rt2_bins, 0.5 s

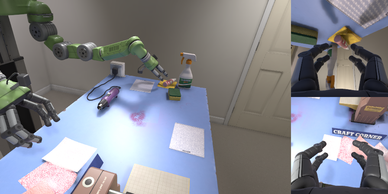R 621 -440 148, 57 10 -82, 18 -98 0, 67, tips 18 -41 147, 18 41 147, -18 41 147, -18 -41 147. L 829 261 84, 57 42 -71, -59 81 0, 55, tips 18 36 147, 18 -35 147, -18 -35 147, -18 36 147. Camera 960 -719 465, -19 85 -48, 96 26 7

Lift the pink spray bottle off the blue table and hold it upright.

0 128 128 128 128 128 128 120 128 128 128 128 128 128 128 128 128 128 128 128 155 152 118 138 115 140 143 128 128 128 128 128 128 128 128 128 128 128 128
